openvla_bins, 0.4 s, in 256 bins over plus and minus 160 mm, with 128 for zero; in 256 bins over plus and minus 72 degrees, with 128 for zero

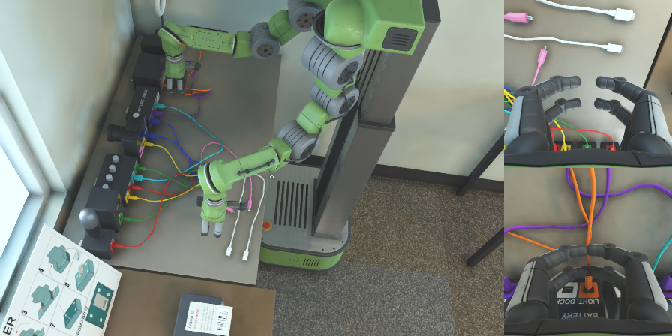R -272 -294 1766, -5 56 83, -10 82 -56, 0, tips 18 -6 131, 18 5 130, -18 8 131, -18 -7 131. L -112 164 1409, -8 56 83, -11 82 -56, 18, tips 18 17 131, 18 -17 131, -18 -17 131, -18 17 131. Base. Camera 1337, 8 -56 -82

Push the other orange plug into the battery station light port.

123 126 127 128 128 128 0 128 134 122 128 119 118 128 120 118 128 136 119 128 128 128 128 128 128 36 128 128 128 128 128 128 128 128 128 128 128 128 128 128 128
